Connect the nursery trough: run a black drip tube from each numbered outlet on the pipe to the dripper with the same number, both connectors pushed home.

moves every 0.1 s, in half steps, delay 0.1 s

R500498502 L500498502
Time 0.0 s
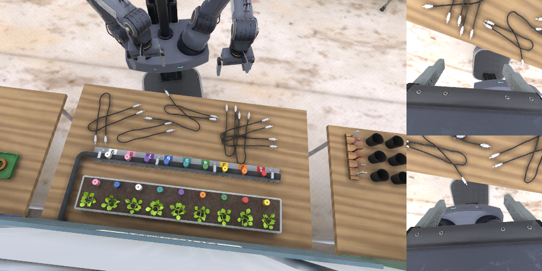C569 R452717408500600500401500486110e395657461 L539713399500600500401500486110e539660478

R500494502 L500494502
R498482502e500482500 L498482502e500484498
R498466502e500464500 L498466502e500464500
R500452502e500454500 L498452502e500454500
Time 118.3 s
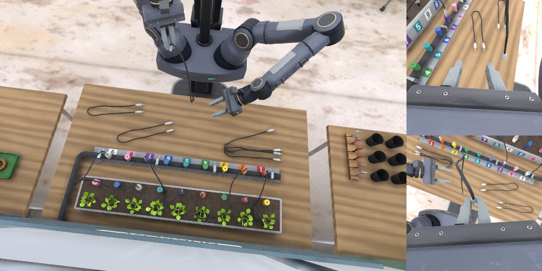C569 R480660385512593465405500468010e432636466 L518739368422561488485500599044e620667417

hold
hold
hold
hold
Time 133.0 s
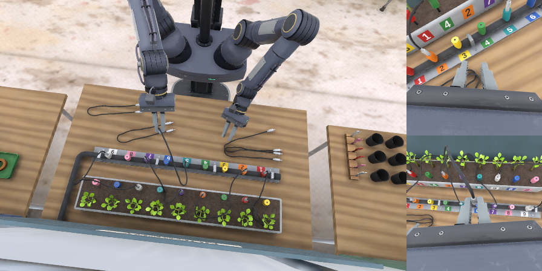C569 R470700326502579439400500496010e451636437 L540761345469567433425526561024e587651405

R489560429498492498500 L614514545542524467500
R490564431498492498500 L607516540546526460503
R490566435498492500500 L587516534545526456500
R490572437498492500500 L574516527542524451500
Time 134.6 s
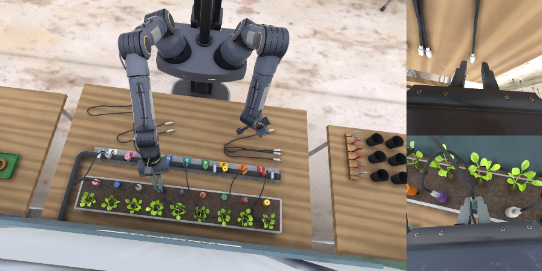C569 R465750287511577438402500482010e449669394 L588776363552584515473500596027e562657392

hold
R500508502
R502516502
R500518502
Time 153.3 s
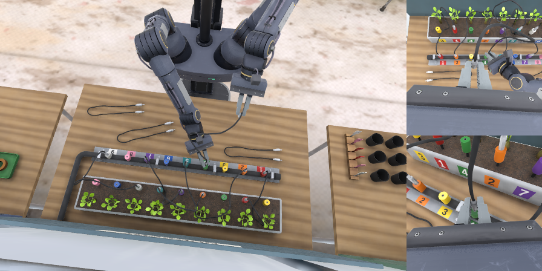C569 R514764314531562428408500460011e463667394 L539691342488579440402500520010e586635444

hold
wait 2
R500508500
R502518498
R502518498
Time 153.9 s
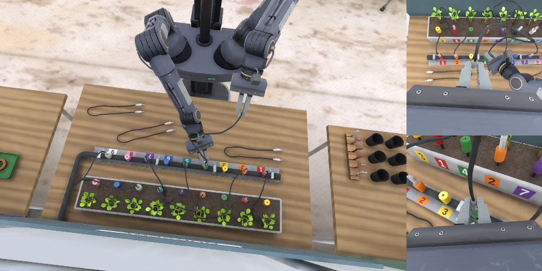C569 R514765314531562428408500460011e463668394 L539690342488579440402500520010e586635444

R500516500
R498516504
R497518506502500500500
R497516506
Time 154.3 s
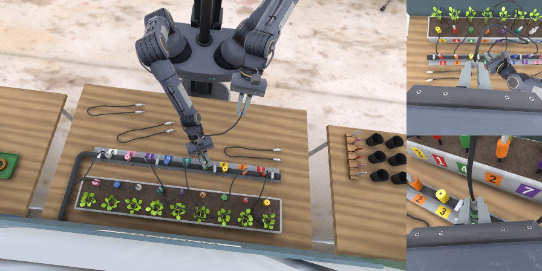C569 R515768313531561427408500460011e463671392 L539690342488579440402500520010e586635444

hold
hold
hold
R497522510504500502500
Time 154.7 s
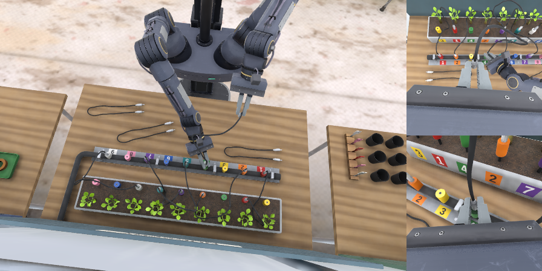C569 R515769313532561427408501460011e462672391 L539691342488579440402500520010e586635444

R495534513506500503500
R496546515510498503500
R496556519512498503500
R496556519
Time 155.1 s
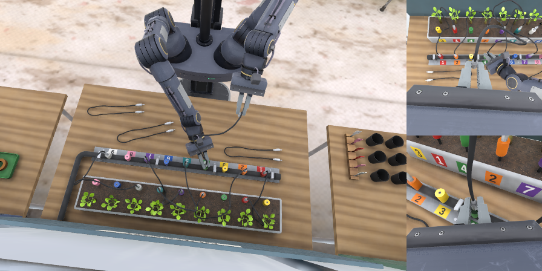C569 R515769313532560427408500460011e462673390 L539690342488579440402500520010e585635444

R496548517
R495530513510500503500
R497516508508500503500
R497514506
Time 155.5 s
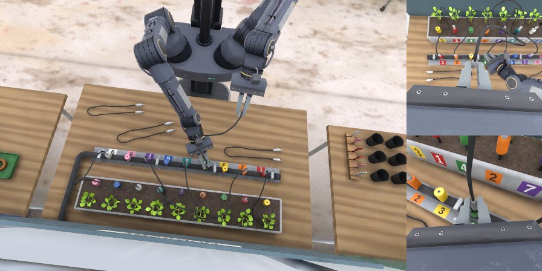C569 R514771313532560426408500461011e461674390 L539691342488579440402500520010e585635444

R497512506
hold
hold
hold
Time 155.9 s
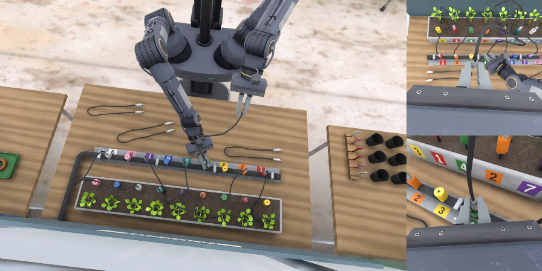C569 R514771313531561427408500461011e462673390 L539690342488579440402500520010e585635444

R498504504502500500500
R500498502500500500513
R500496502
R500496502500500500500
hold
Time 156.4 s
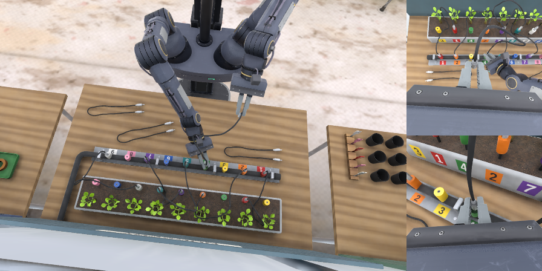C569 R514771313532561427408500461011e462673390 L539691341488579440402500520010e586635444

hold
hold
R497496506
R485484524
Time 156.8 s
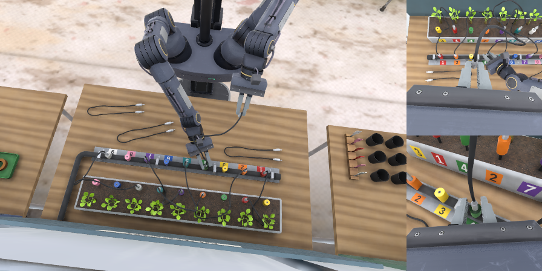C569 R515770313532561427408500460024e462673391 L539690342488579440402500520010e586635444

R471468546500500498500
R450462568507504489500
R433464582517508478500 L498498500
R427472583530514466500 L496502480
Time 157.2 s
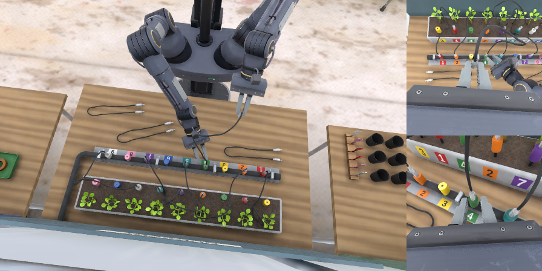C569 R509765322533561428408504462024e454666395 L539690342487579440402500520010e586635444

R432484571539518459500 L493508457498504500500
R435492562547522454500 L490520433498506500500
R440496557547522456500 L491530423498506500500
R442498553550524460500 L490540419496508500500e461510430
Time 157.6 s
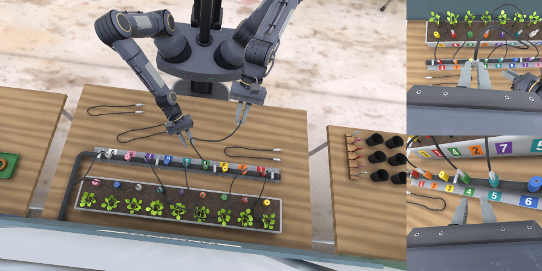C569 R494761338543568441410539480024e429662406 L538693333486579440403500523010e582635437

R442500551552524462500 L492548418494508501500
R447502549552524466500 L491550423494508501500
R447504547555526467500 L491556425496508502500
R451506542555526471500e504484514 L491560429496508502500
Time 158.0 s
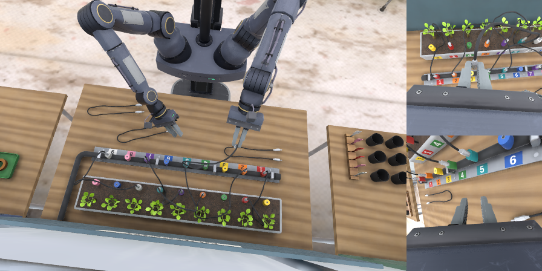C569 R481761348553574459424563515024e416661416 L536703315482577439404500528010e575638421

R449510542557528475500e511488505 L494564430496508502500
R452510540558526479500e512496497 L494566434494508501500
R452514540560526481503e509504489 L492570436494508501500
R456516537559526485500 L493570442496506502500
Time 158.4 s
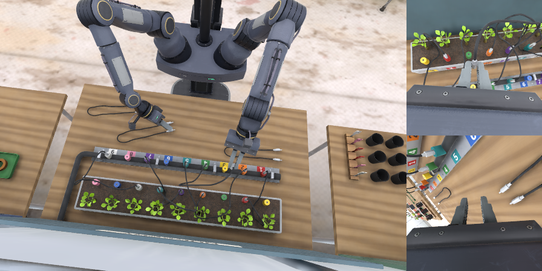C569 R470763357562576479444561556024e417659418 L534717299478575438406500534010e572647405

R456518537559526489500 L494574446496506502500
R454522538561526491500 L494580450496506500500
R458526533560526493500 L495580456496506500500
R465528528554522498500 L496572466
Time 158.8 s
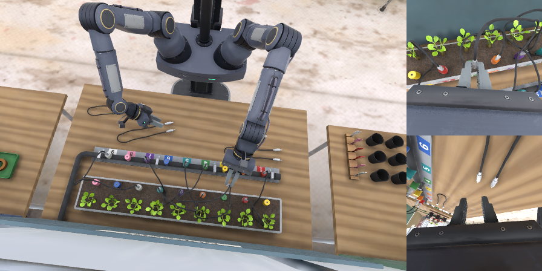C569 R460767365567574500464532587027e418662414 L533734286474574438408500538010e571659391

R473528523544518501500 L499564476498502500500
R482530516528510501500 L498546486
R489530511512504501500 L499530494
R495520507 L500514498
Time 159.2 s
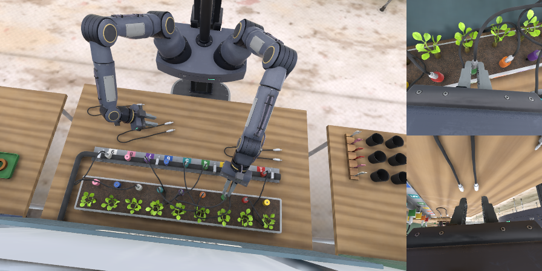C569 R454773369569571515476502597027e419668407 L532748280473573437408500540010e571669383

R500504502500500500500
R502498502
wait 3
L502498504
hold
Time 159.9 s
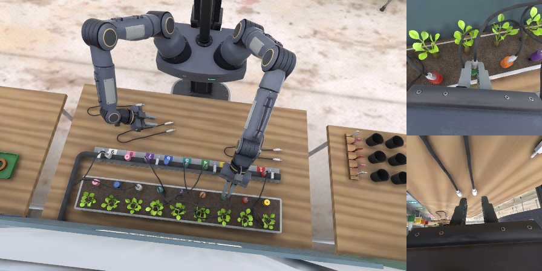C569 R453776370569571516477500597027e418670406 L532750280473573437408501540010e571670382

hold
hold
L500506500
L500516500
L502520500
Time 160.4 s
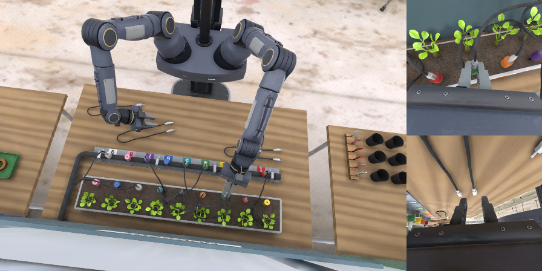C569 R453776370569571516477500597027e418670406 L532750280473573437408500540010e571671382

L502518502
L500516504502500500500
L501518506
L501516506
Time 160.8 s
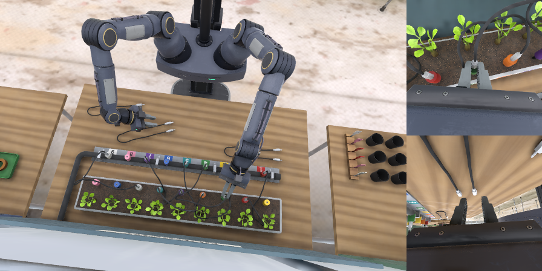C569 R453776370569571516477500597027e418670406 L532754279473573437408500540010e571673381

L501514506
hold
hold
L501524508506500499500
L501538510508502499500
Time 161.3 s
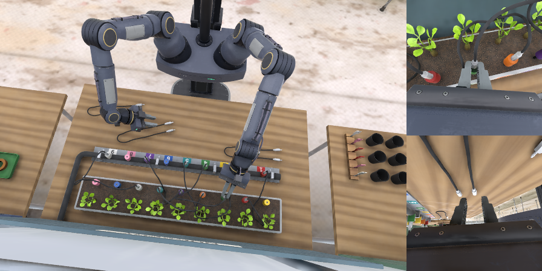C569 R453776370569571516477500597027e418670406 L532754279473572437408500540010e571673381

L501550512510502497500
R502500500 L502560516514500496500
L502554516
L504550514
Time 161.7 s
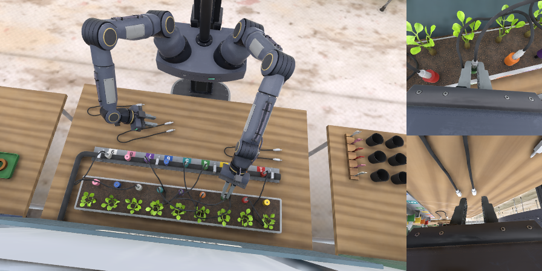C569 R453776370569571516477501597027e418670406 L532756280472572436408500540011e571674380

L501530510510502497500
L501512506506502497500
L500508504
hold
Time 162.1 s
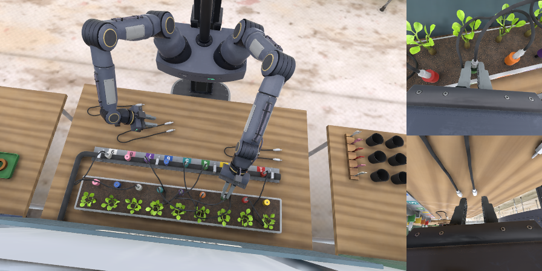C569 R453776370569571516477500597027e418671406 L532757280472572437408500540011e572674380

hold
hold
R521506506 L500502502502500500500
R542516511 L502496502500500500513
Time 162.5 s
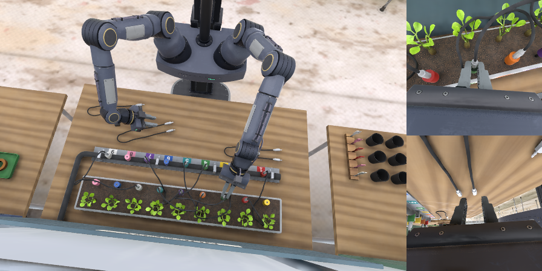C569 R454776370569571516477500597027e418670406 L532757280472573437409500540011e572674380

R554526514500498500500 L502494502
R554532516
R548534514
R533530510
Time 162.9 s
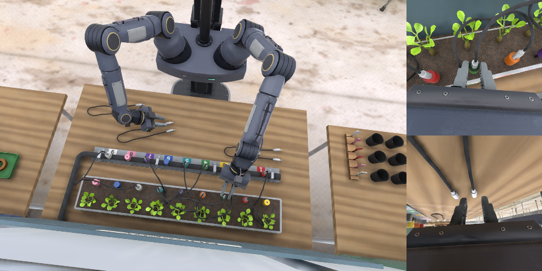C569 R465782373569570517476500597027e420672403 L532756279472573437409500540024e572674380

R517522504
R508516503
hold
hold
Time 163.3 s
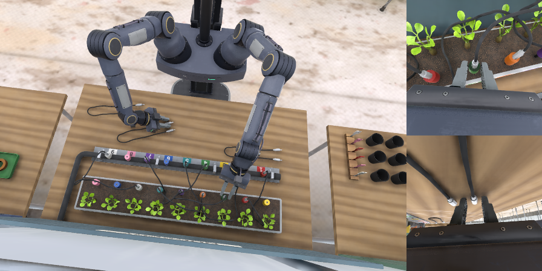C569 R469787374569570517476500597027e421676400 L532756279472573437409500540024e572674380

hold
R500500502500500502473
hold
hold
R500498502
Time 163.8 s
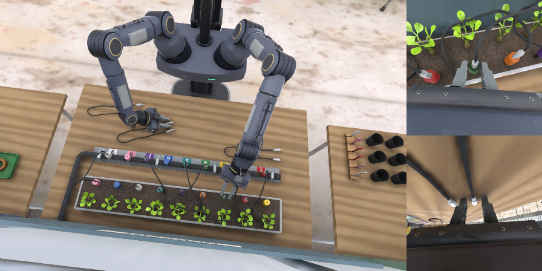C569 R468787374568571517476500597027e422676400 L532756279472573437409500540024e572674380

hold
hold
hold
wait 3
R500470502498498500500 L509480521
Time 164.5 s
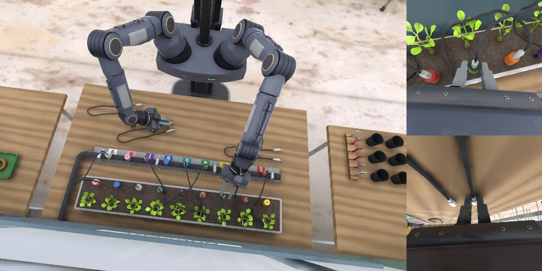C569 R468787374568571517476500597010e422676400 L532756279472573437409500540024e572674380

R498436502496496500500 L517460542
R497404506486494504500 L526440567
R495382509479488509500 L530434587500502500500
R493370511471484511500 L528438601502508500500
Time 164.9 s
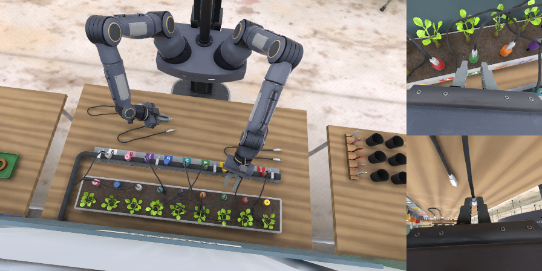C569 R468772374566574514473506596010e423666406 L536747290472573437409500540024e575665387

R490374513467480514500 L519452607504518502500
R488376516464476516500 L501466611502528502500
R486376518462472521500 L485478615502534500505
R482376520459468525500 L467486615502540502500
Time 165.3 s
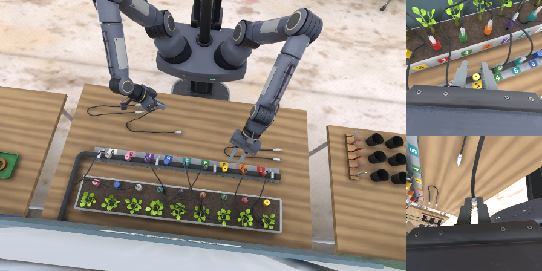C569 R465744377556583504456526586010e428645430 L539738313463573443416499554024e588653404

R479378523457464527500 L453492610502542504510
R479382525459462529500 L440498604500542504500
R479384523462460533500 L429500597498542504505
R479386523464460537500 L422502592497540506500
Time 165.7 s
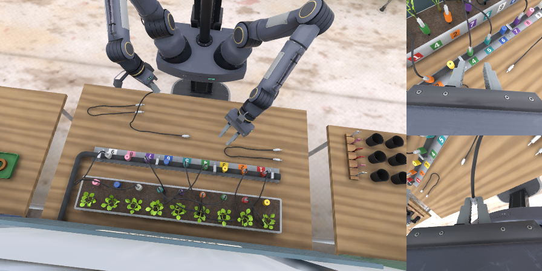C569 R461718382538592488429537560010e431636458 L528736336446573457435498576039e599652413

R479388523466460538500 L418504586497538508504
R479384523469458540500 L411504585497538508500
R479380523473460542500 L411502579495534509500
R482378520476464539500 L408502573495532509500
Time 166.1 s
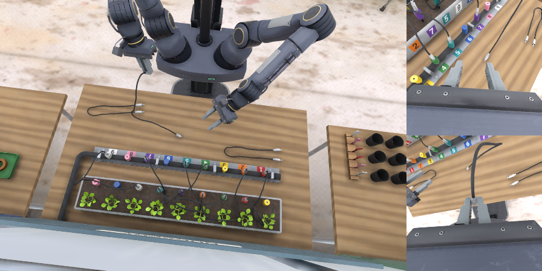C569 R456693386516595473406523526010e431638477 L510737354433569472459497591043e602656411

R484378518480468537500 L406504572495532509500
R488390514487476528500 L413502563495528509500
R493408509494486515500 L428500551495522509500
R498432504499494506500 L446498537497516506500
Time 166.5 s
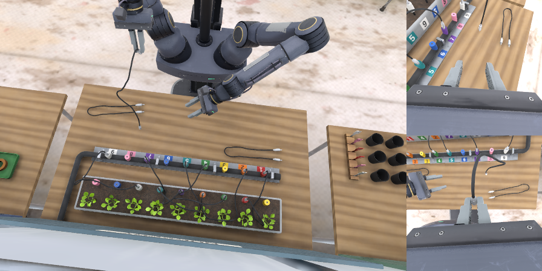C569 R453668389501593463400502504010e429639482 L491738368424563485480499598043e598660402

R500456502 L465498524498508502500
R500478502 L483498512
hold
hold
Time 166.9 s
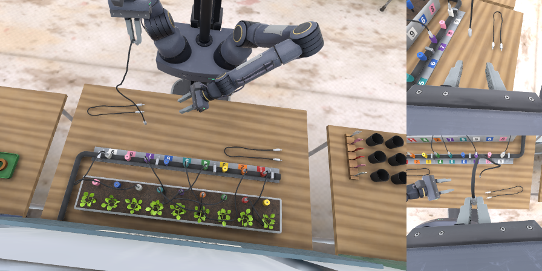C569 R452660390500593463400501502010e429638478 L484738372422562488485500599043e593661398

R502500502 L502500502
hold
hold
hold
